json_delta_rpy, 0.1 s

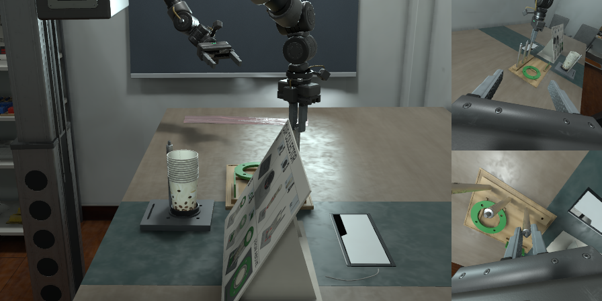R 601 -120 190, 0 0 -100, 66 -75 0, 18. L 427 325 284, 40 -86 -31, -91 -42 2, 88. Base. Camera 352 -1556 625, 4 94 -33, 100 -4 -1

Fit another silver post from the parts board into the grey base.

{"right": {"grip": 0.00}}
